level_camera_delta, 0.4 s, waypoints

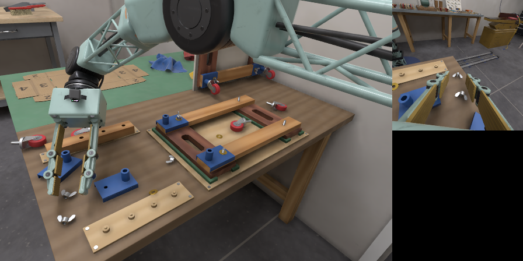R -267 438 412, 9 57 -81, -99 0 -11, 53. Base. Camera 1297, 4 54 84, 100 -7 0

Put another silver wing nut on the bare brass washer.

R504532454500502501500 B500500500
